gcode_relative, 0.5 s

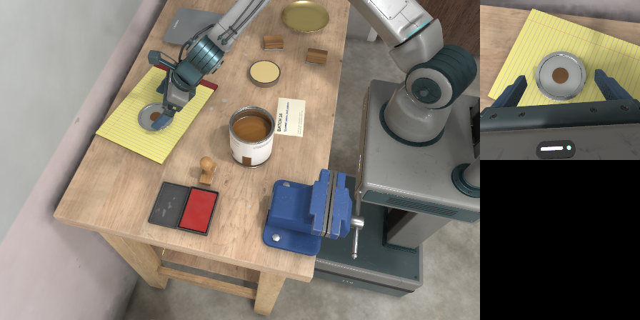R 711 118 52, 59 15 -79, 24 -97 0, 110. Camera 357 671 817, 12 -50 -86, -97 -23 0

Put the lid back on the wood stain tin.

G91 G1 X-8.2 Y-2.2 Z10.1 A0.0 B-0.1 C0.1 S110.0
